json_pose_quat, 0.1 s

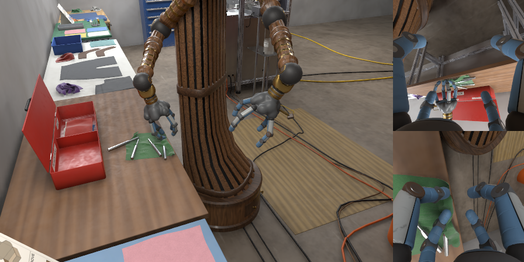R -62 -501 877, 24 19 -95, 97 -12 22, 52, tips 0 -36 178, 37 0 178, 0 36 178, -35 0 178. L 331 -480 983, -50 -14 -86, 78 -51 -36, 160, tips 0 89 179, 90 0 179, 0 -90 179, -90 0 179. Base. Camera 654 -1505 1599, -42 75 -51, 88 47 -3
{"right": {"position": [-0.062, -0.501, 0.877], "rotation": [0.009, 0.731, 0.665, 0.155], "gripper": 0.052, "thumb": [0.000, -0.036, 0.178], "index": [0.037, 0.000, 0.178], "middle": [0.000, 0.036, 0.178], "ring": [-0.035, 0.000, 0.178]}, "left": {"position": [0.331, -0.480, 0.983], "rotation": [0.067, -0.829, -0.491, 0.259], "gripper": 0.160, "thumb": [0.000, 0.089, 0.179], "index": [0.090, 0.000, 0.179], "middle": [0.000, -0.090, 0.179], "ring": [-0.090, 0.000, 0.179]}, "base": [0.000, 0.000, 0.000]}

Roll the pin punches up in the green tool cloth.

{"right": {"position": [-0.056, -0.496, 0.876], "rotation": [0.006, 0.722, 0.674, 0.155], "gripper": 0.053, "index": [0.036, 0.000, 0.178]}, "left": {"gripper": 0.159, "thumb": [0.000, 0.090, 0.179], "index": [0.090, 0.000, 0.178], "middle": [0.000, -0.089, 0.178], "ring": [-0.090, 0.000, 0.178]}}
